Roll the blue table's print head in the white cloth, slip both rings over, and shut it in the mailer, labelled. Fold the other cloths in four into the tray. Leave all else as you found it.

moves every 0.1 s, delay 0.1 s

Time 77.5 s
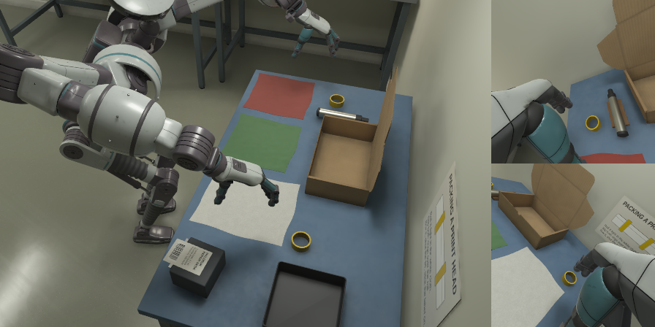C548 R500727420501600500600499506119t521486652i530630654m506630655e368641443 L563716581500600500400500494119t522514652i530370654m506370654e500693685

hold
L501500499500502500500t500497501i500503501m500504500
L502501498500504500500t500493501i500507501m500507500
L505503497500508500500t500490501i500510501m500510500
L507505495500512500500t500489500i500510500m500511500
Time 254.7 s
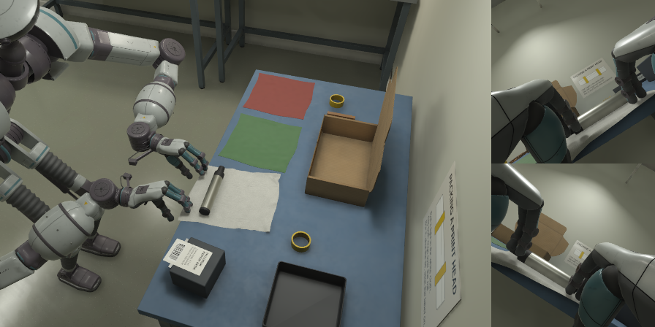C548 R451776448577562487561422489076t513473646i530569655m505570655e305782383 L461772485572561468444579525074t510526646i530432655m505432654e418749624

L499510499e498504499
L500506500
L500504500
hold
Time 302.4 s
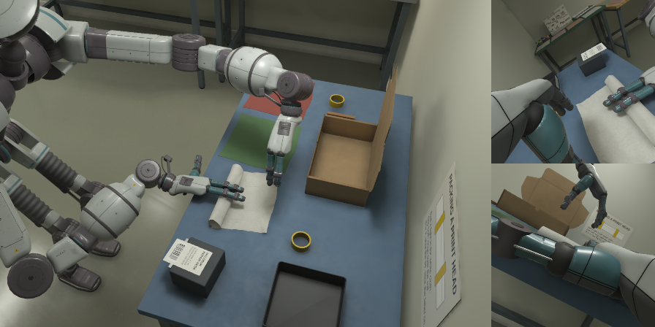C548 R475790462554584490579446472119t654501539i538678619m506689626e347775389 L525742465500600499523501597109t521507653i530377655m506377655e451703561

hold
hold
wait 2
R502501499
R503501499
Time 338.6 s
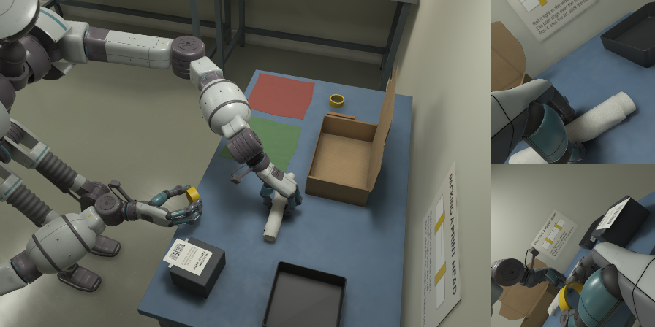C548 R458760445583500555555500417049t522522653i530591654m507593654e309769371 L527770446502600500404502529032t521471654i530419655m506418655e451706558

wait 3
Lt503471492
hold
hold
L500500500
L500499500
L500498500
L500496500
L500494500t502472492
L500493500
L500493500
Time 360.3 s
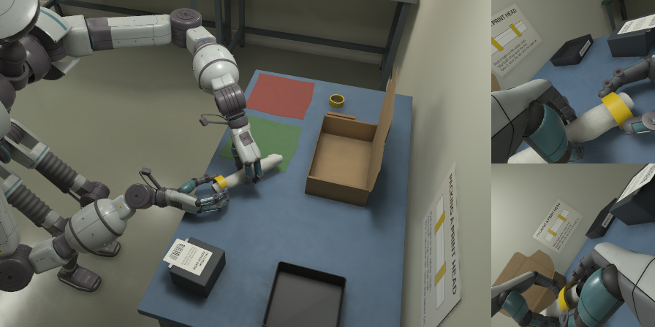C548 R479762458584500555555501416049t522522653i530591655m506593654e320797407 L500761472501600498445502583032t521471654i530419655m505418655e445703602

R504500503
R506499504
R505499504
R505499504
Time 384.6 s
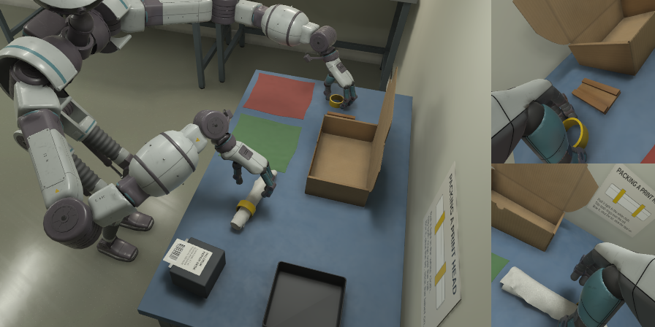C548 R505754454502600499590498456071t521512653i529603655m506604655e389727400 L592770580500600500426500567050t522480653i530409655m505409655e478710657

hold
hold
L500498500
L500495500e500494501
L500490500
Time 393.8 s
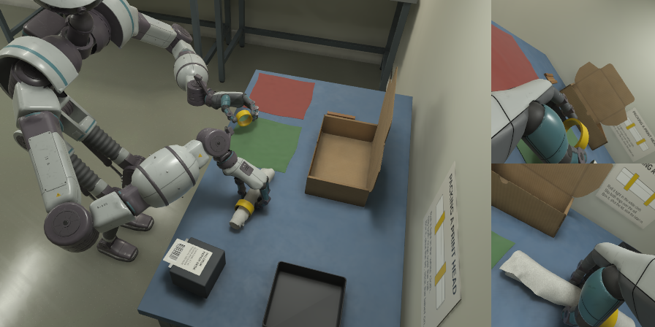C548 R506771455501600499590499456031t521528654i530580655m506580656e387734401 L499756540536500407407500464050t521481653i530410654m506410654e419766686

Rt502525494m500491496
R500501500i499484495
R500500500
R500498500
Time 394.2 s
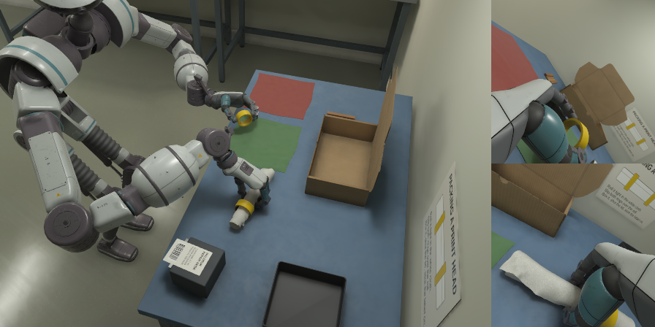C548 R506771455501600499590499456031t521528654i529580655m506580655e387734401 L499756540536500407407500464050t521481653i530410654m506410654e419766686

R500496500
R500494500
R500492500
R500492500
R500493500
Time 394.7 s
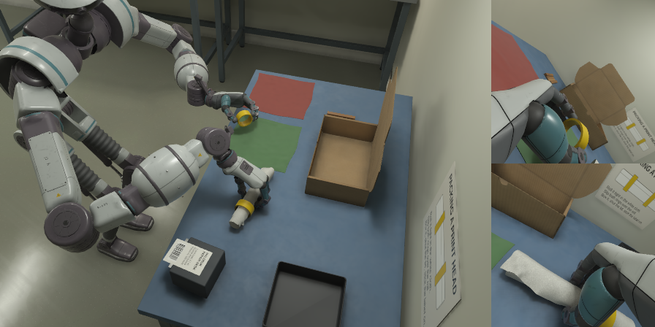C548 R506770455502600499590498456031t521528654i529580655m506580655e387733401 L499756539536500407407500464050t521481653i530410654m506410654e419766686

R500494500
R500495500
hold
R500497500
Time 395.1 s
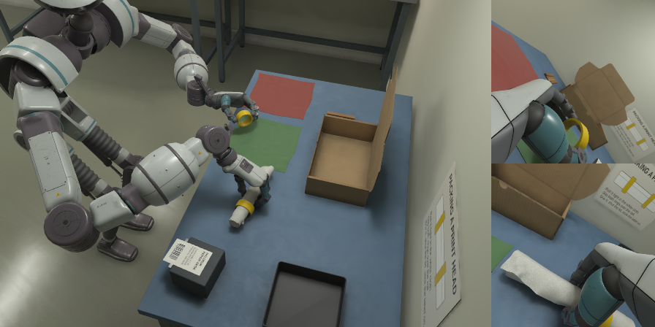C548 R506768454502600499590498456031t521528654i529580655m506580655e387733401 L499756539536500407407500464050t521481653i530410654m506410654e419766686

R500497500
hold
hold
hold
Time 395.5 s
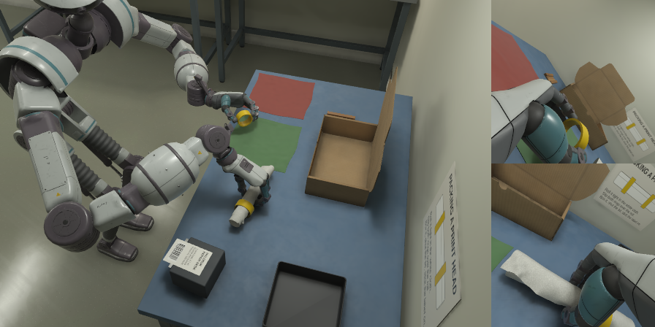C548 R506768454502600499590498456031t521528654i529580655m506580655e387733401 L499756540536500407407500464050t521481653i530410654m506410654e419766686

hold
hold
R501496502500499500500
R502494503500498500500 L500500499e494508497
R504491506500495500500 L500501498e491512494
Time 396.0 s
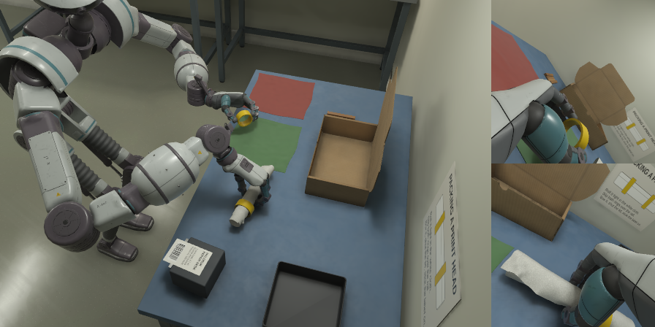C548 R506767455502600499590498457031t521528654i529580655m506580655e387732401 L499756539536500407407500464050t521481653i530410654m506410654e418767686

R504490509500493500500 L500502498e491513493
R506490511500492500500 L501501497e493511494
R506493513500491500500 L501501498e493511493
R507495513500490500500 L501501497e492511493
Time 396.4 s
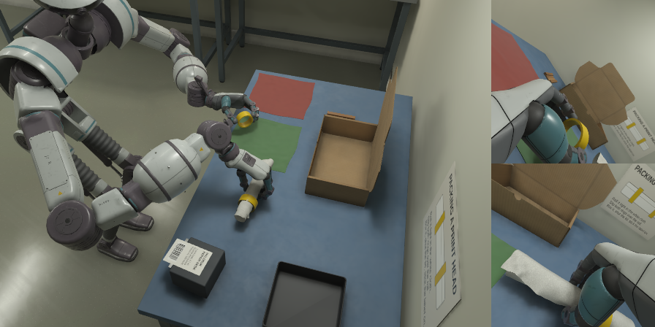C548 R508764459502600500594498467031t521528654i529580655m506580655e390732402 L499757538536500407407500464050t521481653i530410654m506410654e415771683

R506496514500489500500 L500502497e492511493
R506496514500489500500 L501501497e492510493
R507496514500489500500 Le492510493
R507496514500489500500 L501501498
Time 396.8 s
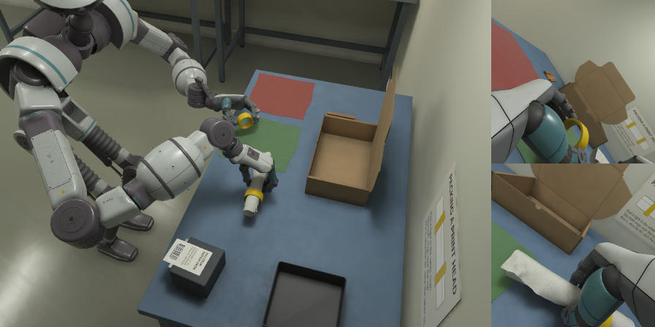C548 R511763465502600500598498481031t521528654i529580655m506580655e392731403 L500757537536500407407500464050t521481653i530410654m506410654e412776680

R507497514500490500500 L501502498e492511492
R506497515500490500500 L501501497e491512491
R506497514500489500500 L500501497e491512491
R505497514500489500500 L501501497e493510492
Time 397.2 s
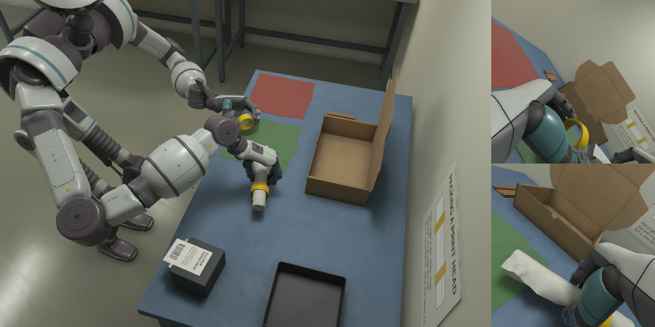C548 R514762470502600500600498496031t521528654i529580655m506580655e395731404 L500758536536500407407500464050t521481653i530410654m506410654e409780677

R505497513500489500500 L501501497e492510491
R505497514500489500500 L501501497e492509491
R505498513500490500500 L501501497e492509491
R505499513500490500500 L501502497e493510491
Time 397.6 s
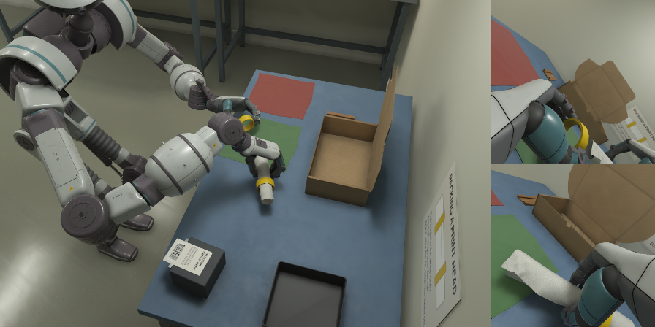C548 R516762476502600500599498511031t521528654i529580655m506580655e398730406 L500759535536500407407500464050t521481653i530410654m506410654e406783674

R505499513500489500500 L501501497e493510491
R505498514500489500500 L500501497e493510491
R504497514500489500500 L501500497e493509491
R504498512500490500500 L501501497e493509491
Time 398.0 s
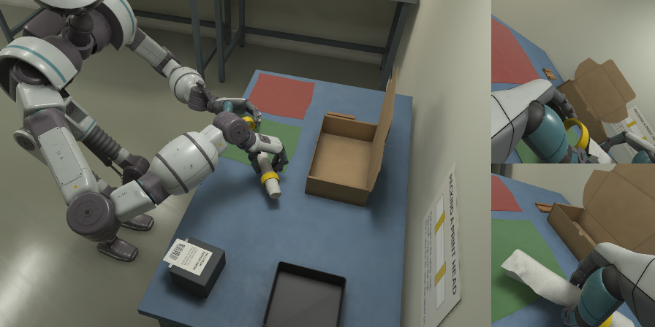C548 R518762481502600500597498525031t521528654i529580655m506580655e401730407 L501759534536500407407500464050t521481653i530410654m506410654e403787670

R504497511500491500500 L501501497e493508491
R503498509500493500500 Le492508492
R502498506500495500500 L500501499
R501499503
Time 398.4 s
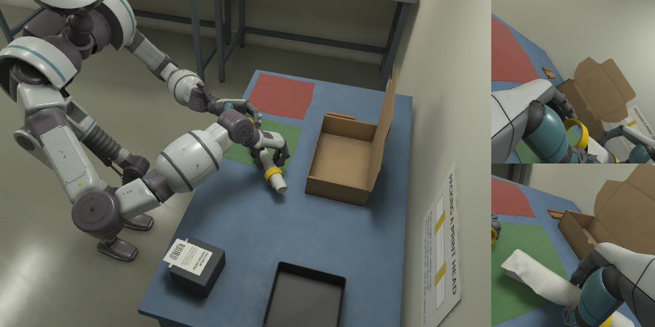C548 R519762485502600500594498535031t521528654i529580655m506580655e404730409 L501760533536500407407500464050t521481653i530410654m506410654e401790667

hold
hold
hold
L500499499
L501499497
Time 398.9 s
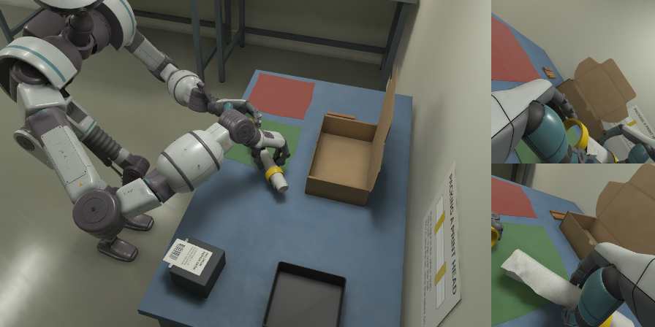C548 R520762485502600501593498536031t521528654i529580655m506580655e404730409 L501760532536500407407500464050t521481653i530410654m506410654e401790667

R500498500501500500500 L502498495
L502498494
R500498500502500501500 L502498493
R499498500 L502498492
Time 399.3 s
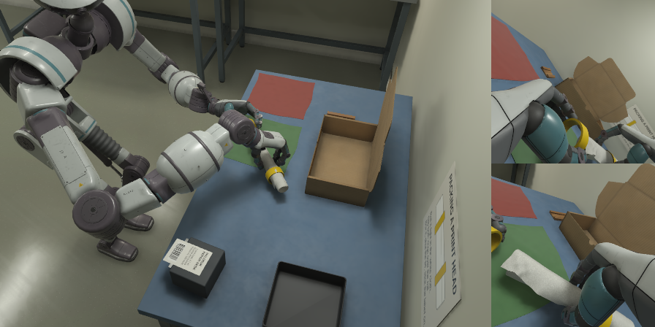C548 R520762485501600502593498536031t521528654i529580655m506580655e404730409 L502759530536500407407500464050t521481653i530410654m506410654e403791665

R500498500502500501500 L502498491
L502497491
R500499499502500501500 L503498491
L503497492
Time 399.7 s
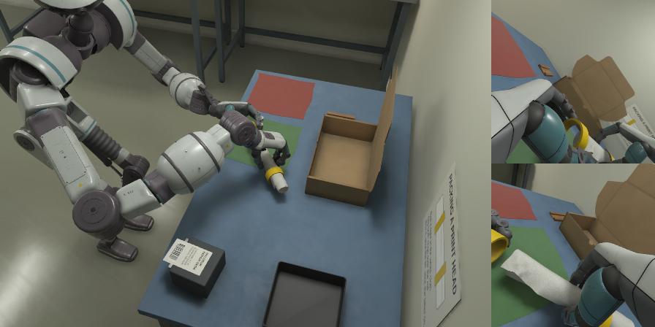C548 R520762485500600505593498536031t521528654i529580655m506580655e403731409 L503758527536500407407500464050t521481653i530410654m506410654e405792661

L503497492
R500498500501500500500 L502497493
L501499495
R500498500501500500500 L501500497
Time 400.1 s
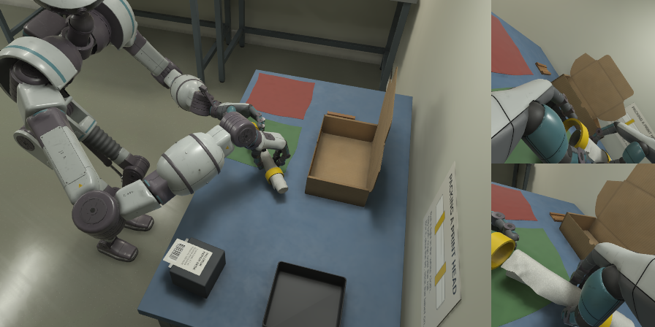C548 R520762485499600506593498536031t521528654i529580655m506580655e403731409 L504757524536500407407500464050t521481653i530410654m506410654e407793658

hold
L500499499
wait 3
L500500500
L500500499
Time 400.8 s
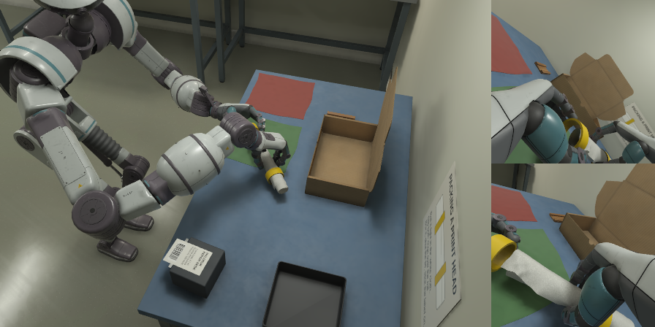C548 R520762485500600507593498536031t521528654i529580655m506580655e403731409 L505757523536500407407500464050t521481653i530410654m506410654e407794658

L501500498
L501500497
L501500497
L501500497
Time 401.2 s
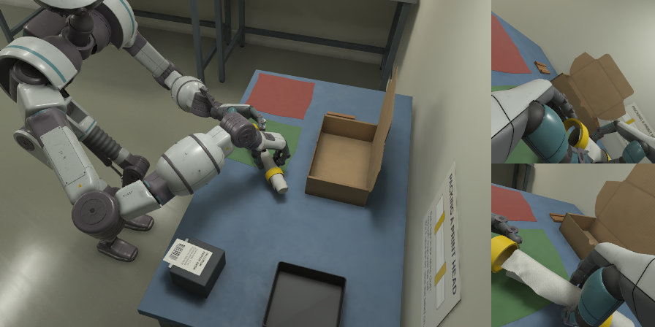C548 R520762485499600507593498536031t521528654i529580655m506580655e403731409 L505757522536500407407500464050t521481653i530410654m506410654e408794657

L501500497
L501500496
L501500496
L501500496
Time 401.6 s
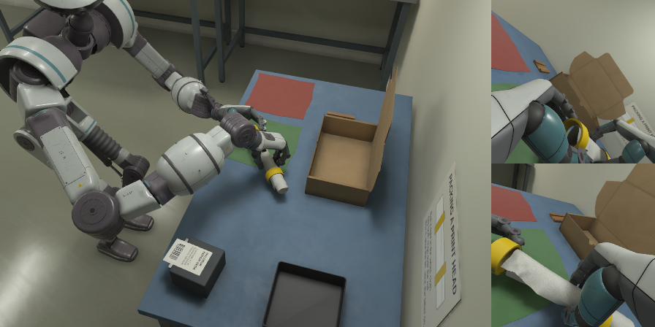C548 R520762485499600507593498536031t520528654i529580655m506580655e403731409 L506758521536500407407500464050t521481653i530410654m506410654e408795655

L501500497e502500498
L501500497e502500498
L501500497e502500497
L501500496e502501496
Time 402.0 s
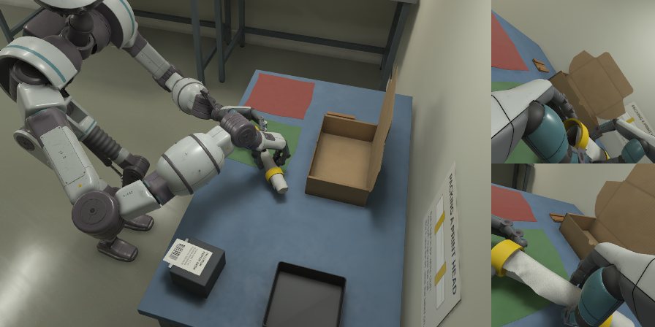C548 R520762485499600507593498536031t520528654i529580655m506580655e403731409 L506758519536500407407500464050t521481653i530410654m506410654e409795654

L501500496e502501496
L501500496e502501496
L501500496e502501496
L500499496e502501496
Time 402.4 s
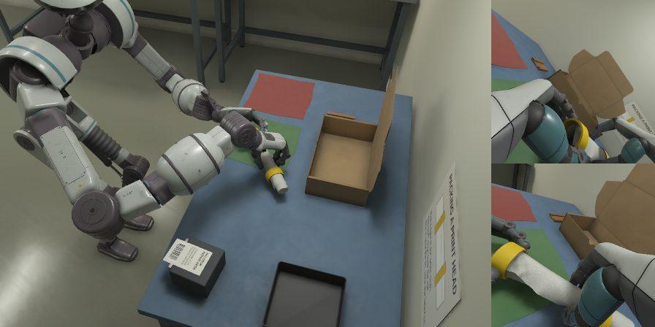C548 R520762485499600507593498536031t520528654i529580655m506580655e403731409 L507758518536500407407500464050t521481653i530410654m506410654e410795652

L500500496e502501496
L501500496e502501496
L501500497e502501496
L501500497e502501497
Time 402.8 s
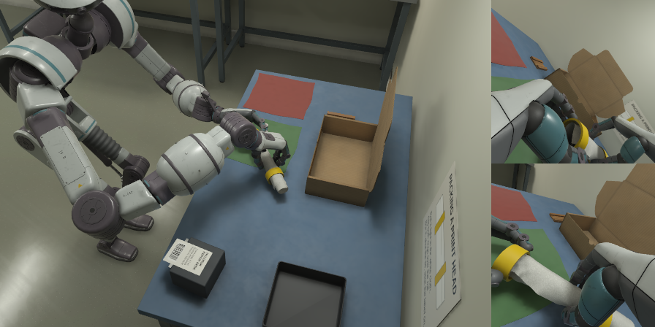C548 R520762485500600507593498536031t520528654i529580655m506580655e403731409 L507758516536500407407500464050t521481653i530410654m506410654e410796651

L501500497e502501497
L502500496e502501496
L501500496e502501496
L501500496e501501496
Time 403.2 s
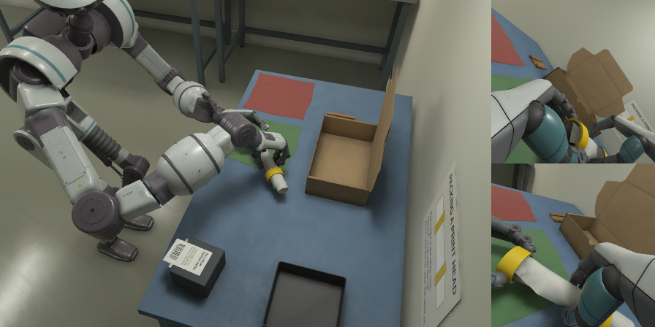C548 R520762485500600507593498536031t520528654i529580655m506580655e403731409 L508758515536500407407500464050t521481653i530410654m506410654e411796649

L501499497e501501497
L501499497e502501497
L501500498e501501498
Le501500498
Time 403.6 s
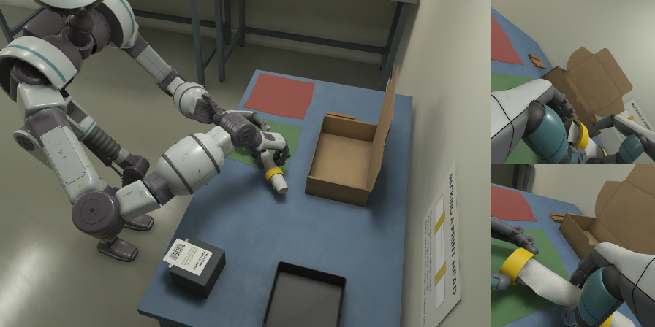C548 R520762485499600507593498536031t520528654i529580655m506580655e403731409 L508758513536500407407500464050t521481653i530410654m506410654e412796648

hold
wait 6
L500500499
L500500498
L501500496
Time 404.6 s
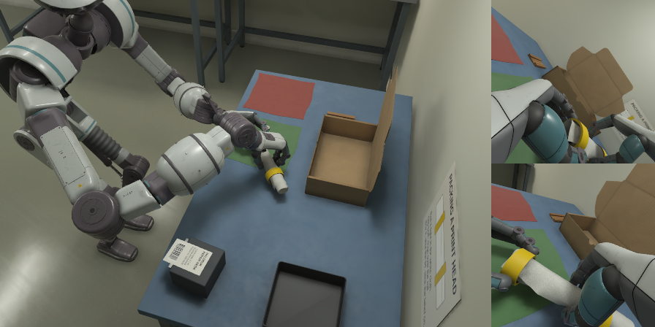C548 R520762485499600507593498536031t520528654i529580655m506580655e403731409 L508758513536500407407500464050t521481653i530410654m506410654e412797647

L501500495
L502500494
L502500494
L502500494
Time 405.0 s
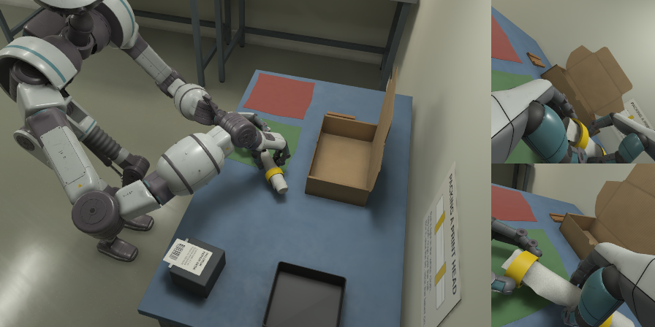C548 R520762485499600507593498536031t520528654i529580655m506580655e403731409 L509758511536500407407500464050t521481653i530410654m506410654e413797645

L502500494e504501495
L502500494e504500495
L502500494e503501495
L502499494e502501494
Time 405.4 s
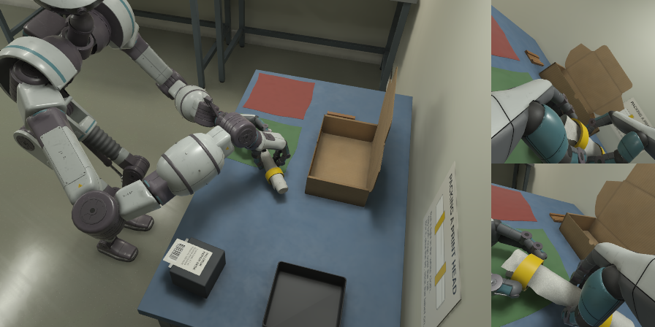C548 R520762485499600507593498536031t520528654i529580655m506580655e403731409 L510758509536500407407500464050t521481653i530410654m506410654e414797643

L501500494e503501494
L502499494e503501494
L502501494e502501494
L502500494e502501494
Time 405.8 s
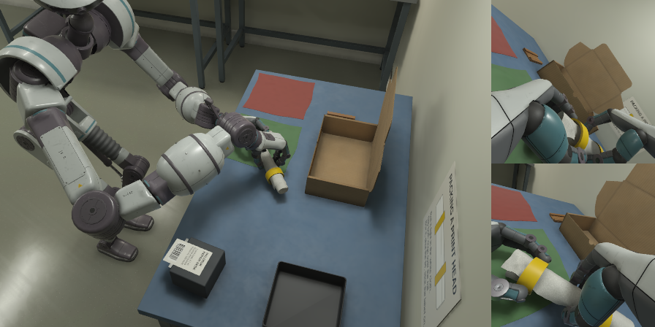C548 R520762485499600507593498536031t520528654i529580655m506580655e403731409 L511758506536500407407500464050t521481653i530410654m506410654e415798640

L502500494e503501494
L502500494e503501494
L502499494e503501494
L502499494e502501494
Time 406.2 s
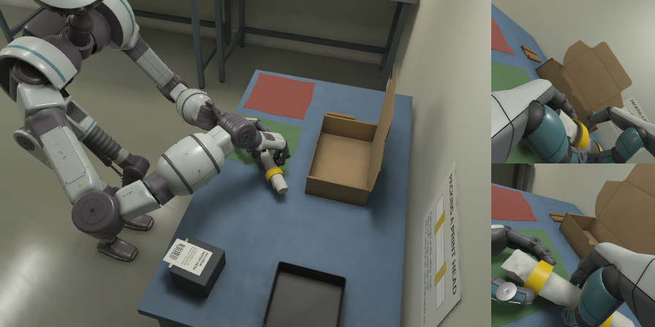C548 R520762485499600507593498536031t520528654i529580655m506580655e403731409 L512758504536500407407500464050t521481653i530410654m506410654e416798637

L502500494e502501494
L502500494e502501495
L502501495e502501495
L501500496e502501496
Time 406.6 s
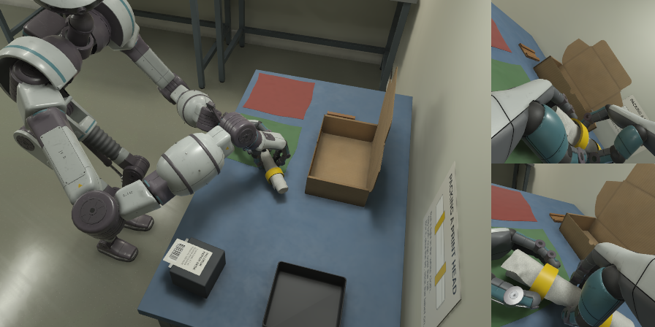C548 R520762485499600507593498536031t520528654i529580655m506580655e403731409 L513758501536500407407500464050t521481653i530410654m506410654e417799635

Le501500498
L500499499
hold
hold
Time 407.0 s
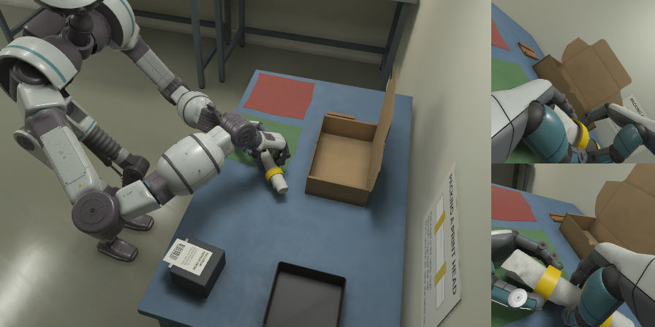C548 R520762485500600507593498536031t520528654i529580655m506580655e403731409 L513758500536500407407500464050t521481653i530410654m506410654e417799634

hold
L499500500
hold
L500501500
hold
L500501501
hold
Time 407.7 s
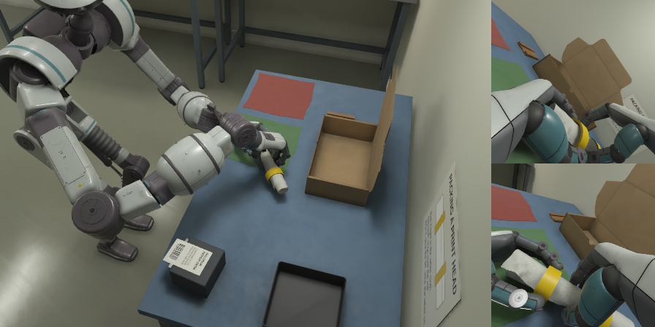C548 R520762485499600507593498536031t520528654i529580655m506580655e403731409 L513759500536500407407500464050t521481653i530410654m506410654e417799634

hold
L500500500
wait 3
Lt500493500i500503500m500502500
L499500500t500501500i500501500m500501500
Li500499500m500499500
hold
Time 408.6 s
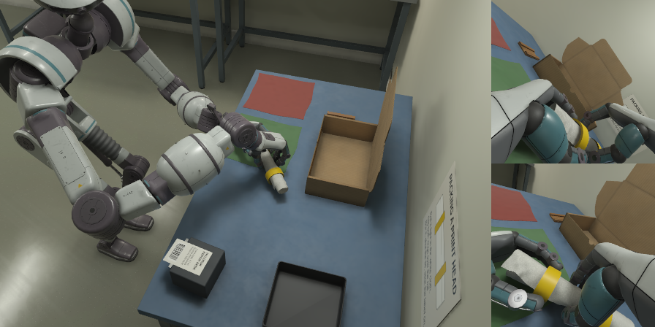C548 R520762485499600507593498536031t520528654i529580655m506580655e403731409 L513759500536500407407500464053t521483654i530409655m506410655e417799634

Lt500500499i500499500m500499500
Lt500501500i500499500m500498500
Lt500505500i500494500m500494500
Lt500507500i500490500m500489500
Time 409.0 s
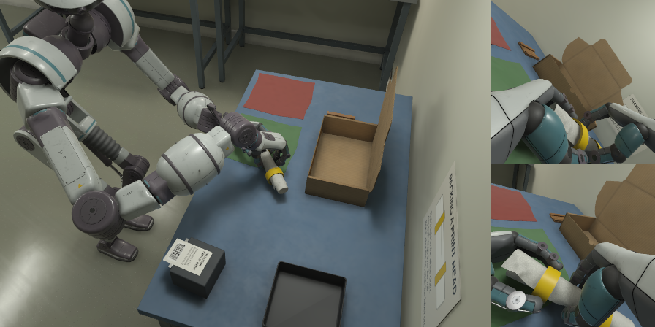C548 R520762485499600507593498536031t520528654i529580655m506580655e403731409 L513759500536500407407500464057t521484653i530407655m506406655e417799634

Lt500508500i500488500m500488500
Lt500509500i500488500m500488500
Lt500506500m500492500
Lt500502500
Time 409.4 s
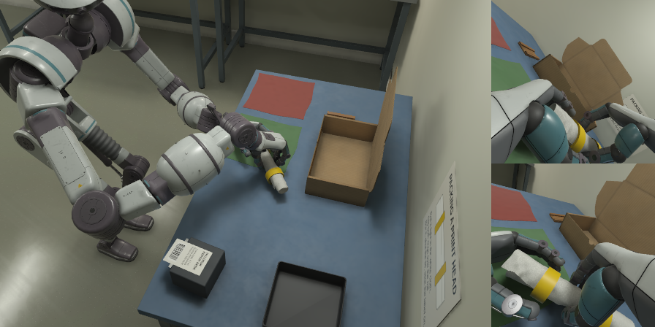C548 R520762485500600507593498536031t520528654i529580655m506580655e403731409 L513759500536500407407500464082t521494653i530392655m505392655e417799634

Li500498500
hold
hold
hold
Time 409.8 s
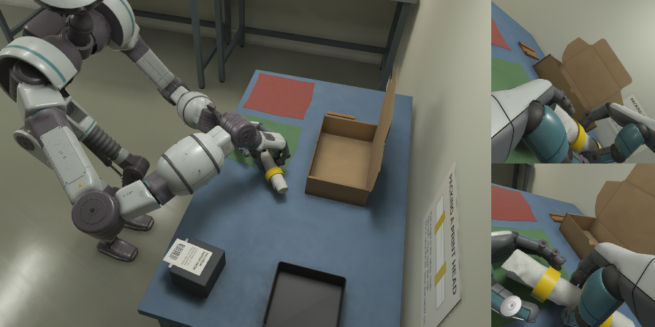C548 R520762485500600507593498536031t520528654i529580655m506580655e403731409 L513759500536500407407500464083t521494653i530390655m505391655e417799634

L498499504
L496499509
L494498517e495497517
L492497522e493496523
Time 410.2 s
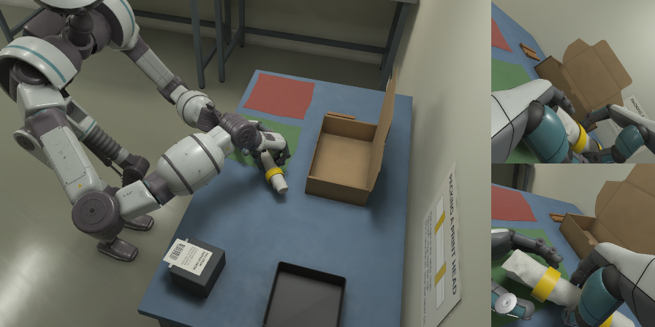C548 R520762485500600507593498536031t520528654i529580655m506580655e403731409 L512759504536500407407500464083t521494653i530390655m505391655e416799638

L490497527e491494528
L489497528e488494529
L489497529e487493530
L489497529e487492530
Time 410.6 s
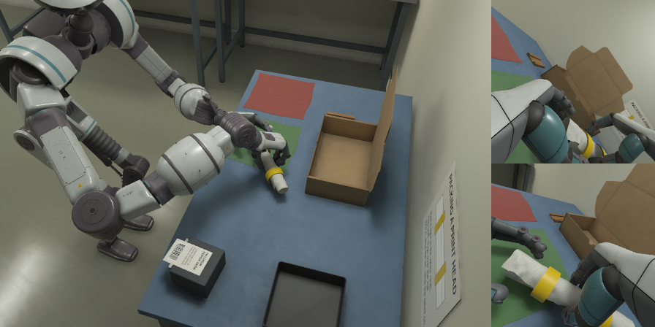C548 R520762485500600507593498536031t520528654i529580655m506580655e403731409 L508758515536500407407500464083t521494653i530390655m505391655e411796649

L489495529e490490531
L489493528501500500500e494486532
L491489527504500501500
L492485526506500502500
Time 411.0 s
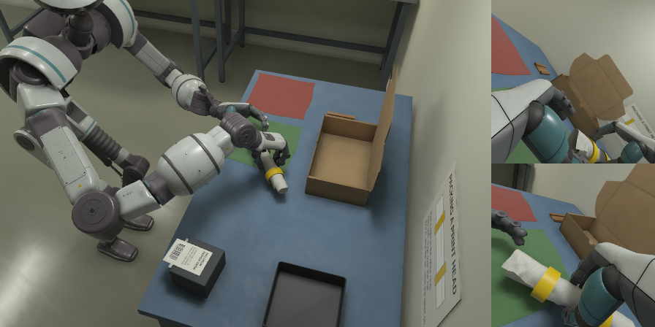C548 R520762485500600507593498536031t520528654i529580655m506580655e403731409 L504755526536503407407500464083t521494653i530390655m505391655e409790662

L492481524508500503500
L493480523509500503500
L496480523509501503500e523461535
L500481524509501503500e524458534
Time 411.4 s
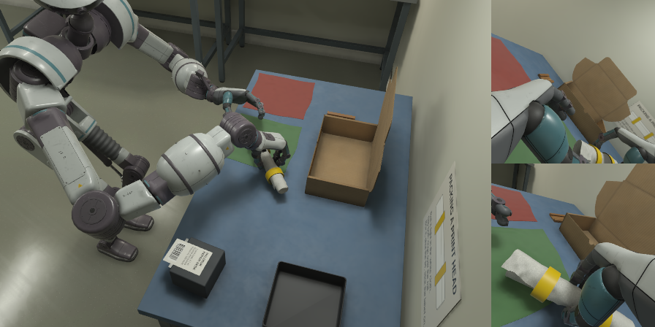C548 R520762485500600507593498536031t520528654i529580655m506580655e403731409 L501748535536515408407500464083t521494653i530390655m505391655e416778676

L505483524510501503500e524455533
L510483524510501504500
L513483524510501504500
L514483524509501503500
